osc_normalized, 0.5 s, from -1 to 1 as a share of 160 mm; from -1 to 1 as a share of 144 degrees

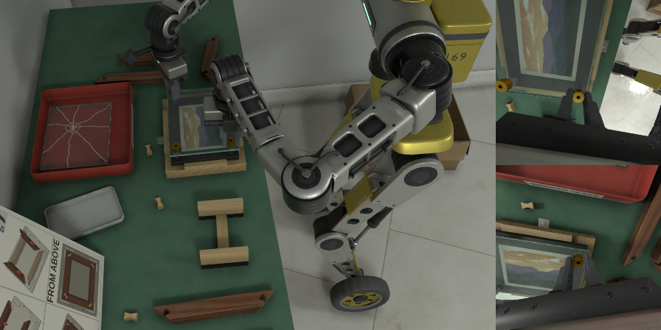R 550 -36 933, 0 0 -100, 45 -89 0, 19. L 413 132 933, 0 0 -100, -100 2 0, 19. Base. Camera 424 892 1834, -4 -61 -80, -100 6 0

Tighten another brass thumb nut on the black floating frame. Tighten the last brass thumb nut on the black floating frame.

[0.000, -0.002, -0.001, 0.000, 0.000, -0.306, 1.00, 0.000, 0.000, 0.000, 0.000, 0.000, -0.306, 1.00, 0.000, 0.000, 0.000]
